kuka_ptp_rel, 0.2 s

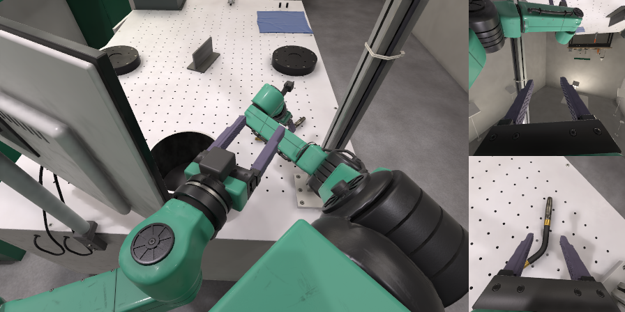R joints 16 42 -10 67 8 -77 -95, 434 -596 72, 4 -57 -82, -100 -7 0, 56. L joints 66 13 -99 126 -19 -44 88, 279 -262 395, 31 -95 -6, 94 32 -11, 56. Torso joints 738. Camera 109 -53 663, 46 -42 -79, -67 -74 0

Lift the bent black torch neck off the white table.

R: PTP_REL {A1 -0.16, A2 0.01, A3 0.09, A4 0.28, A5 0.00, A6 -0.17, A7 0.03}
L: PTP_REL {A1 0.00, A2 -0.01, A3 0.01, A4 -0.05, A5 0.02, A6 0.03, A7 0.00}
